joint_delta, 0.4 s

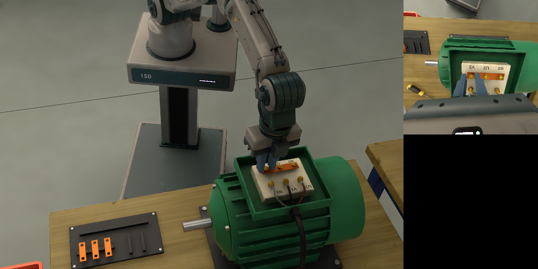R joints -33 47 -11 55 8 78 -2, 639 300 293, 0 -2 -100, -44 90 -1, 18. Torso joints 551. Camera 1323 197 1128, -67 -4 -74, -9 100 3

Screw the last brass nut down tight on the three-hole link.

R552495613504412495005500
